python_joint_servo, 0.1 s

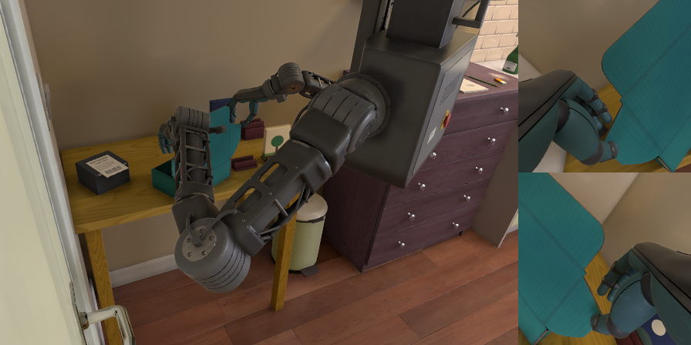R joints 32 38 -47 126 20 -71 39, 504 -69 198, 25 10 -96, 88 39 27, 26, tips 15 27 124, 21 68 125, 4 68 125, -13 67 122. L joints 12 56 -22 129 40 -56 24, 502 211 195, 24 -11 -96, -88 40 -27, 25, tips 15 -27 124, 21 -67 125, 4 -67 125, -12 -67 122. Torso joints 426. Base. Camera -208 881 752, 46 -71 -53, -81 -58 7
right.servo_j([0.561, 0.666, -0.828, 2.207, 0.350, -1.234, 0.683])
right.gripper.move(0.026)
right.move_thumb(0.015, 0.027, 0.124)
right.move_index(0.021, 0.068, 0.125)
right.move_middle(0.004, 0.068, 0.125)
right.move_ring(-0.013, 0.067, 0.122)
left.servo_j([0.214, 0.986, -0.384, 2.249, 0.699, -0.971, 0.425])
left.gripper.move(0.025)
left.move_thumb(0.015, -0.027, 0.124)
left.move_index(0.021, -0.067, 0.125)
left.move_middle(0.004, -0.067, 0.125)
left.move_ring(-0.012, -0.067, 0.122)
torso.move(0.426)
base.move(0.000, 0.000, 0.000)

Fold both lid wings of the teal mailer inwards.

right.servo_j([0.519, 0.669, -0.846, 2.181, 0.303, -1.178, 0.689])
right.gripper.move(0.022)
right.move_thumb(0.015, 0.029, 0.124)
right.move_index(0.021, 0.066, 0.125)
right.move_middle(0.004, 0.066, 0.125)
right.move_ring(-0.013, 0.066, 0.122)
left.servo_j([0.170, 0.971, -0.400, 2.225, 0.646, -0.923, 0.425])
left.gripper.move(0.022)
left.move_thumb(0.015, -0.029, 0.123)
left.move_index(0.021, -0.066, 0.125)
left.move_ring(-0.012, -0.066, 0.122)
